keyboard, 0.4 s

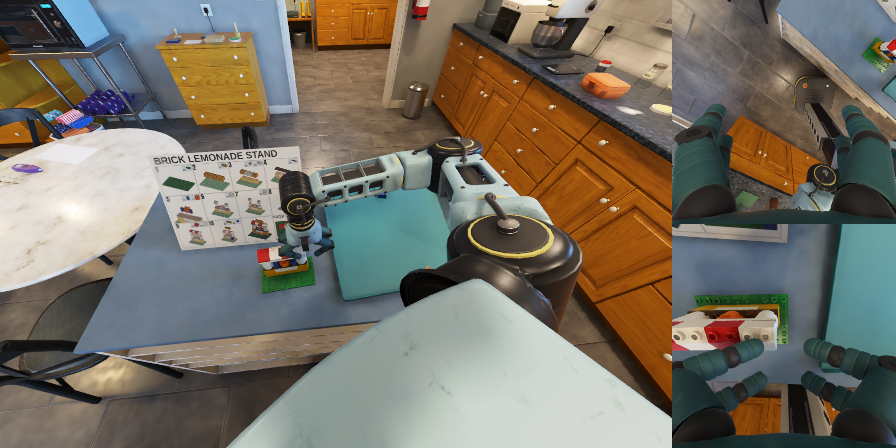R -76 530 311, 0 100 0, 99 0 17, 32, tips 19 -24 109, 19 24 109, -19 24 109, -19 -24 109. L -465 80 -82, 0 100 0, 75 0 66, 112, tips 19 66 131, 19 -66 131, -19 -66 131, -19 66 131. Base. Head -41 52. Camera 645, 0 79 61, 100 0 0

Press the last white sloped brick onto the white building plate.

R> f11 L> s1
